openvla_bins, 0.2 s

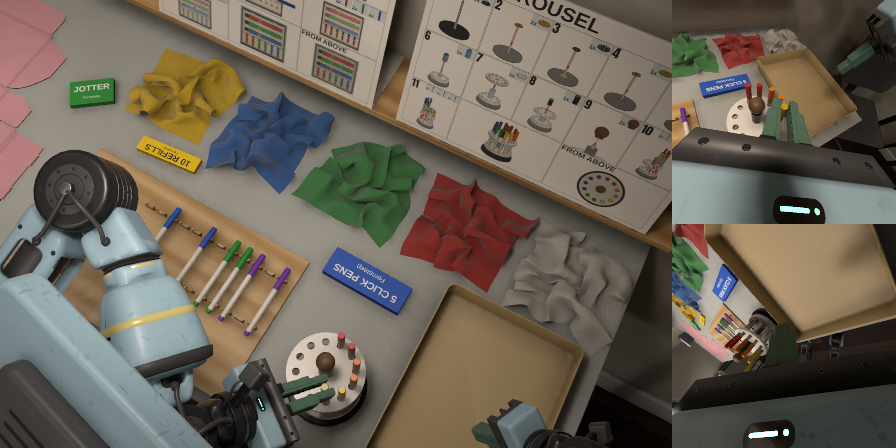R 201 284 962, -39 5 92, 44 89 14, 0. L -20 220 945, 78 -13 61, 43 82 -38, 10. Base. Camera 1163, 0 -42 -91

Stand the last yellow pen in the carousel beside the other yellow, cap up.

128 128 128 128 128 128 1 128 136 146 128 128 128 0 128 128 128
